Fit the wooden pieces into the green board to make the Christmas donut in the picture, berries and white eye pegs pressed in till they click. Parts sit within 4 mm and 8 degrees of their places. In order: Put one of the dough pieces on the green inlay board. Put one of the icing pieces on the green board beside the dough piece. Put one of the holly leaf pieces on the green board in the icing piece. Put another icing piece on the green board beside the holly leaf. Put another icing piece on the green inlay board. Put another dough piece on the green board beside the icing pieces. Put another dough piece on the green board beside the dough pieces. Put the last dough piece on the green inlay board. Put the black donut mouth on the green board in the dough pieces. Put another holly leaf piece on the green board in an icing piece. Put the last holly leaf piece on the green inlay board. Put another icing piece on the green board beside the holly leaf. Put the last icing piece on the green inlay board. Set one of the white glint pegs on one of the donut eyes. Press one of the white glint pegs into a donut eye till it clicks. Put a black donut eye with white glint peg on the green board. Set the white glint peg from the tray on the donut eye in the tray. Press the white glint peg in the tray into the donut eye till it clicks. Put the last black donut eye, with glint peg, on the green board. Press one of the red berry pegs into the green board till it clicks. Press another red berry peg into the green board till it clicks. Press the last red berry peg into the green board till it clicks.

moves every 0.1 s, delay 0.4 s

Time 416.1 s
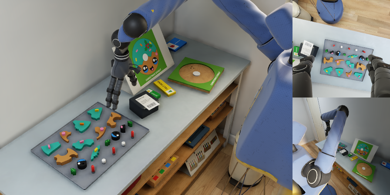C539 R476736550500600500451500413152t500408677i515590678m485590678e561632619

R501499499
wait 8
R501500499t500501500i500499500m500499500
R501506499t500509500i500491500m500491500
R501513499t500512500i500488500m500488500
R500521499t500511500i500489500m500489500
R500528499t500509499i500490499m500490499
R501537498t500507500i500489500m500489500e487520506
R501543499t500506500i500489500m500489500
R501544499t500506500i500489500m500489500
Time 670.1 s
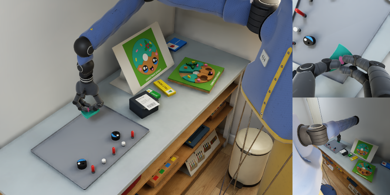C539 R435789588497600501403497523000t500487658i515512660m485505657e509661662

R552498544500505498500e546499543
R552498544500505499500e549500541
R553500545500504499500e553504540
R552498545500504499500e556501538
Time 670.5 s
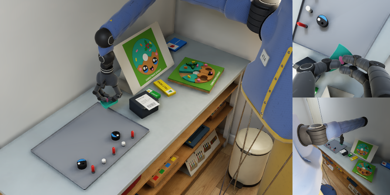C539 R457789607497600501404496529000t500487658i515512660m485505657e528661683

R552499544500505499500
R552498544500505499500
R552499544500505499500
R551499544501505500500
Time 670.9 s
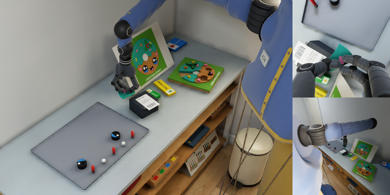C539 R479789625497600500406497535000t500487658i515512660m485505657e551662701

R552498544501504500500
R552498544500504499500
R552498545500505499500e575504515
R552499545500505499500e576506511
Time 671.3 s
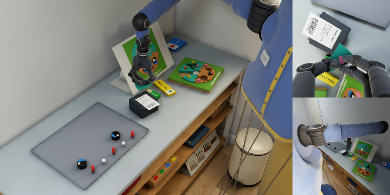C539 R501789644497600500409498542000t500487658i515512660m485505657e579663714

R552499544500505500500
R552500544501505500500
R552502544501505500500e573501498
R552505544500505499500e570500495
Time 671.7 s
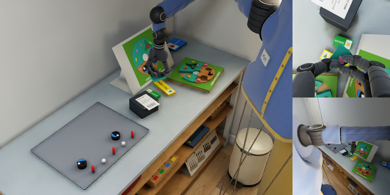C539 R522788663498600501412498548000t500487658i515512660m485505657e611665720

R549511541500505500500e562499492
R543517536501504500500e550499492
R534523529501503500500
R523525520
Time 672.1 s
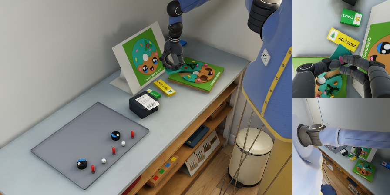C539 R544790682498600501416497554000t500487658i515512660m485505657e642665720

R512523510i500491496m500499500
R505518504e499506500
R501510500
hold
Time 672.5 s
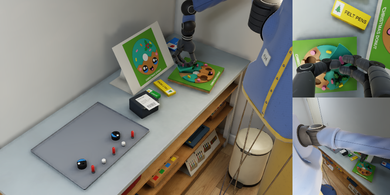C539 R560798696498600501419498558000t500487658i515512660m485505657e657665717

hold
hold
hold
hold
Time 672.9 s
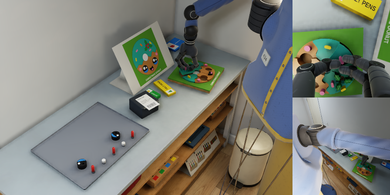C539 R563805698498600501419498558000t500487658i515512661m485504657e657666717

R498499498
R496499498
R497499498
hold
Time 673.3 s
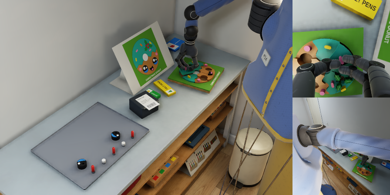C539 R563805698498600501419497558000t500487658i515512661m485504657e657666717

hold
hold
hold
hold
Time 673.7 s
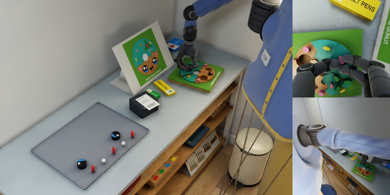C539 R562805698498600501419497558000t500487658i515512661m485504657e656666717

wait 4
R500501500
R500503500500499500500
hold
R500500499
hold
hold
R500500499
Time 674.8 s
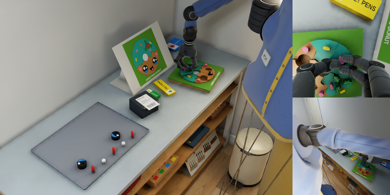C539 R562806698498600501418498558000t500487658i515512661m485504657e656666717

R500502499500499500500
R500504498
R501504498
R501505499
R500505499
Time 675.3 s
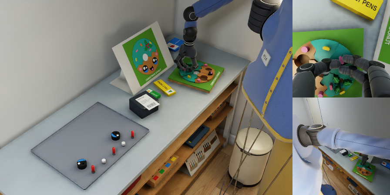C539 R562807698498600501418497557000t500487658i515512661m485504657e655666717

hold
R500500499
hold
hold
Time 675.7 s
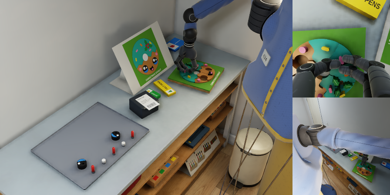C539 R562810698498600501418498557000t500487658i515512661m485504657e654666718

R500500499
R501502499500501500500
hold
hold
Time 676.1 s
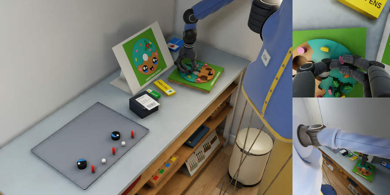C539 R562810698498600501418498557000t500487658i515512661m485504657e654666718

hold
hold
hold
hold
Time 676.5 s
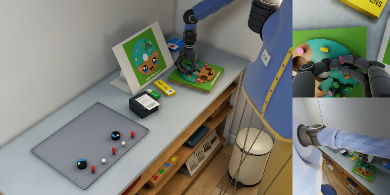C539 R562811698498600501418498558000t500487658i515512661m485504657e653667718

hold
Rt500503499i500495498
Rt500500501i500499500
Rt500498500i500502500m500502500
Rt500497500i500503500m500503500
Rt500495499i500505499m500505500
Ri500505500m500509501
Ri500503500m500509502
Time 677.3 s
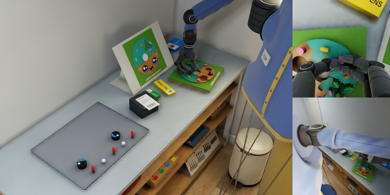C539 R562811698498600501418498558000t500487659i515512661m485504657e654667718

Rt500499500m500507502
Rm500504502
Ri500500499
R501496499
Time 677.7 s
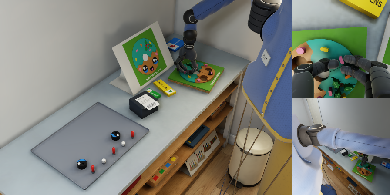C539 R562811698498600501418498558010t500482658i515517661m485512658e654667718

R501491499e504502499
R500484497e506500499
R497476495e503497499
R493472487e497497500
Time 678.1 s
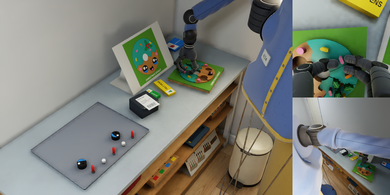C539 R562810698498600501418498558012t500482658i515517660m485516660e654666718

R485471476e489498503
R477473462500494500500t500496500i500504500m500505500e473499505
R471479451500483500500e458499507
R466485444500476500500e446500508
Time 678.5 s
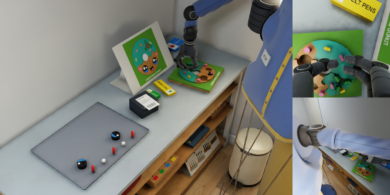C539 R561802696498600501418497558012t500482658i515517660m485516660e656665717

R464491440500475500500e436501507
R464495440500477500500e430501504
R465498439500479500500e424500500
R465498439500480500500e422500496
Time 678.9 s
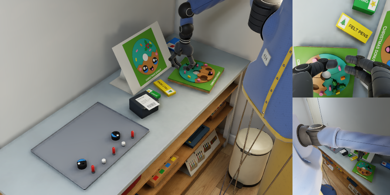C539 R550793678497600501408497540020t500478658i515520660m485520660e642665720

R466498440500481500500
R467498441499481501500
R467499441499481501500
R466498441499481501500
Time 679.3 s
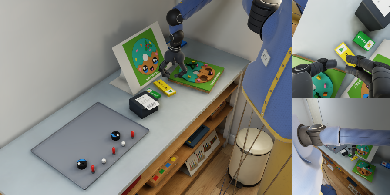C539 R534792653496600501401496509020t500478658i515521660m485521660e609665720

R466498441499481501500
R467498441499481501500e430497467
R467498440500481501500
R465498441500481501500
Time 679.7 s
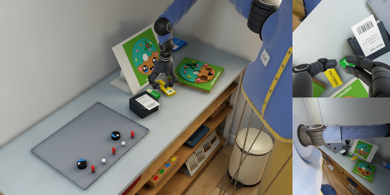C539 R519792628496600499402496482020t500478658i515521660m485521660e575664712

R467499441499481500500
R466498440499480501500
R467498442499481501500e450498456
R466499441499480501500e452498452
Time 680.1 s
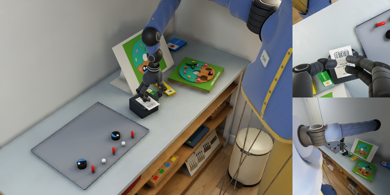C539 R504792604496600498411495455021t500478658i515521660m485521660e544663696

R465501440499478501500e455500451
R468506442499477501500e460504451
R470508448499478501500
R475512455499484501500
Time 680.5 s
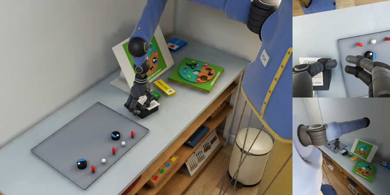C539 R489792579496600496427495432021t500478658i515521660m485521660e520662676

R481516466499492501500
R488518478e488511479
R494516489
R499511496
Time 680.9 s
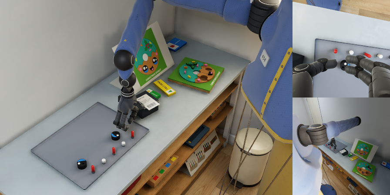C539 R476796557498600495451494413021t500478658i515521660m485521660e504664655

hold
hold
R501498499
hold
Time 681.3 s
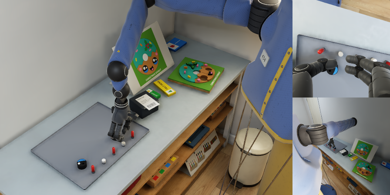C539 R472803551498600494453494412021t500478658i515521660m485521660e501668648

hold
hold
R502498500
hold
hold
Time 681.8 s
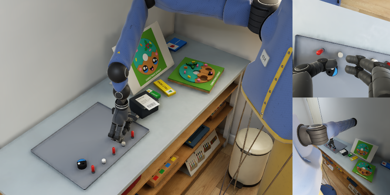C539 R472804550497600494452493412021t500478658i515521660m485521660e501668648

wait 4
R501504499
R501510499
R502513500
R502513500
R502512500
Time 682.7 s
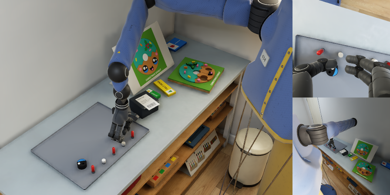C539 R472804551497600494452493412021t500478658i515521660m485521660e501668648

R501510499
R501509499
R501508499
R501507500e499502498
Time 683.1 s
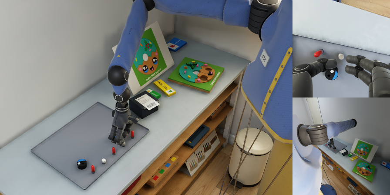C539 R472810551497600494452493412021t500478658i515521660m485521660e500672647

R501506500e499502498
hold
R502500499
Rt500506500i500496500m500496500
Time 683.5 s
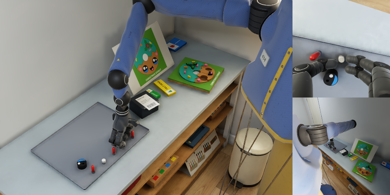C539 R472814551497600494452493412021t500478658i515521660m485521660e500674646

Ri500495500m500495500
Rt500506500
Rt500504500i500495500m500495500
Rt500498500i500501500m500495500
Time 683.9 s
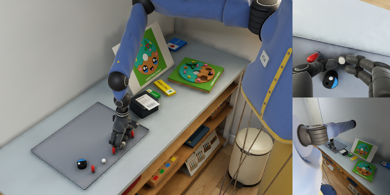C539 R472815551497600494452493412020t500478658i515521660m485521660e500674645

Ri500501500m500495500
Rm500495500
Rm500495500
Rm500495500
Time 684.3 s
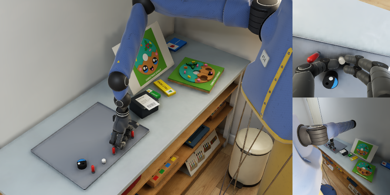C539 R472815551497600494452493412010t500484659i515517661m485515660e500674645

Rt500502499i500498499m500500499
Rt500504499i500496499m500500499
Rt500506498i500495498m500499498
hold
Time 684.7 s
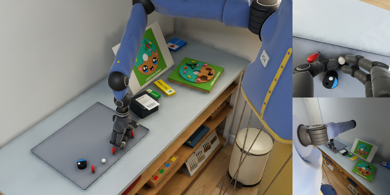C539 R472816551497600494452493412010t500481658i515518660m485509660e500674645

R501495499i500495498m500498499
R501492499t500504498
R501488499m500499500
R501486500m500499500
